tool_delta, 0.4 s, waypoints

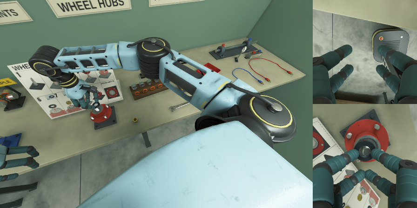R -308 416 265, 1 100 -1, -18 0 -98, 17, tips 18 -17 131, 19 17 131, -19 6 127, -19 -6 128. L -419 383 10, 0 100 0, 87 0 50, 38, tips 19 27 131, 19 -27 131, -19 -27 131, -19 27 131. Base. Head -35 58. Camera 569, 0 85 53, 100 0 0

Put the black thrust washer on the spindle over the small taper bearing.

R488506506501498500485t500511496i500483493m500494497r500505497 L500501500i500500500m500500500r500500500 B500500500 E500500
